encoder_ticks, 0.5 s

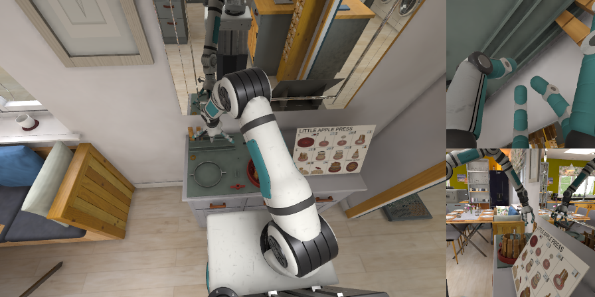R joints -18 54 91 -20 21 49, 676 173 172, 28 -3 -96, 93 -22 28, 27, tips 0 -22 147, 109 -35 133, 13 17 146, -12 17 146, -112 -37 130. Torso joints 929. Base. Camera 14 182 1017, 55 -5 -83, -9 -100 0
1840,2666,3082,1823,2285,2603,27,0,-22,147,109,-35,133,13,17,146,-12,17,146,-112,-37,130,929,0,0,2048

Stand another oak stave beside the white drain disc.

1788,2807,2808,1856,2377,2471,27,0,-22,147,112,-36,130,13,17,146,-12,17,146,-112,-36,130,929,0,0,2048
